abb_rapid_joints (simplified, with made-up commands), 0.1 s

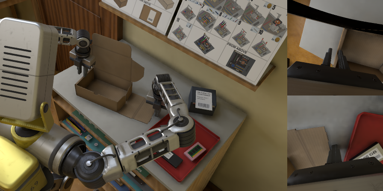R joints 102 39 -110 83 -79 79 -146, 513 -222 12, 0 0 -100, 13 -99 0, 0. L joints 119 30 -121 89 111 -83 54, 483 184 89, 0 13 -99, 7 -99 -13, 21. Torso joints 296. Base. Camera -213 -483 929, 63 29 -72, 49 -87 7
T_ROB_R: MoveAbsJ [101.5,38.8,-109.8,82.9,-79.3,79.0,-146.0], v10, fine, tool0;
T_ROB_R: g_MoveTo 0.0;
T_ROB_L: MoveAbsJ [119.5,30.3,-120.9,89.2,111.4,-82.7,53.6], v10, fine, tool0;
T_ROB_L: g_MoveTo 20.9;
Set_torso [296.3];
Set_base [0.0,0.0,0.0];

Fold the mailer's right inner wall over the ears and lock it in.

T_ROB_R: MoveAbsJ [101.2,38.0,-109.8,83.2,-79.8,78.4,-145.9], v50, fine, tool0;
T_ROB_L: MoveAbsJ [118.3,30.0,-121.6,89.0,110.8,-81.7,53.7], v60, fine, tool0;
T_ROB_L: g_MoveTo 21.6;
Set_torso [295.4];
